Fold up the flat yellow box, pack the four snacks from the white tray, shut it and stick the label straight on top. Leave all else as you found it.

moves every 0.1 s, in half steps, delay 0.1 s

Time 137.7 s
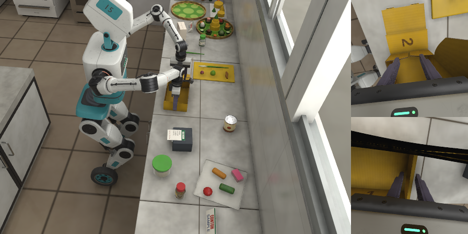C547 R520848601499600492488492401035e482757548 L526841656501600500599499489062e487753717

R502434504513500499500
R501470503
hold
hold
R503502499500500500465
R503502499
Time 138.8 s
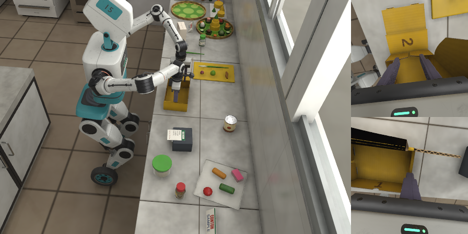C547 R520836602500600500488500401000e477752542 L526841656501600500599499489062e488753717

R493514503
R492516502
R497514498
R499516497
R501528496
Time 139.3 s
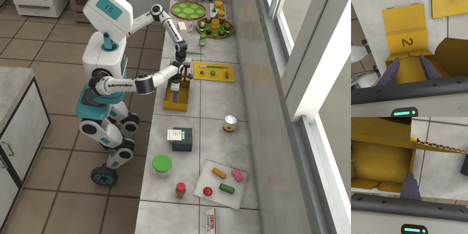C547 R518839602500600500488500401000e478753541 L526841656501600500599499489062e488753717

R500538493
R500546493
R500550493
hold
R506504499500500500510 L506504499
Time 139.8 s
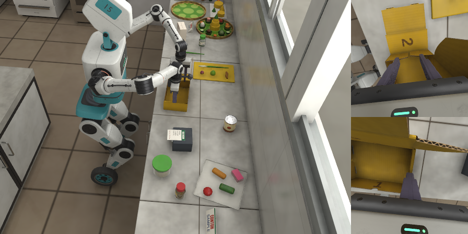C547 R518839602501600501488501401000e478754541 L526841656501600500599499489062e488753717

R506504499500500500505
L504504501498500499500
hold
L499506502500500500500
hold
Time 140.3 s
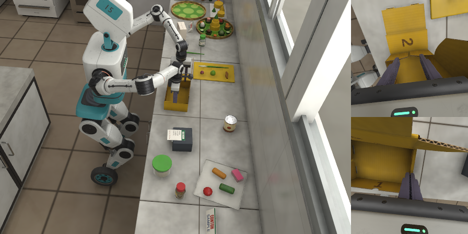C547 R519839602501600501488501401003e478754541 L527840656501600500599499489062e488753717

hold
R494504498499500502500
R489504498498500503500
R489512498
R494518498
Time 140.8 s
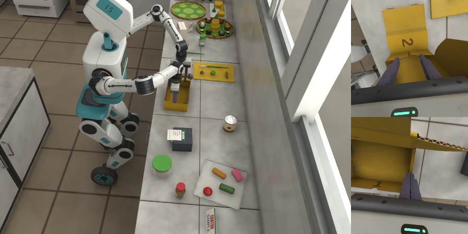C547 R518839602500600500488500401000e478753541 L527841656501600500599499489062e488753717

hold
hold
R494504498
R494490498498500496532
R499490497493502467500
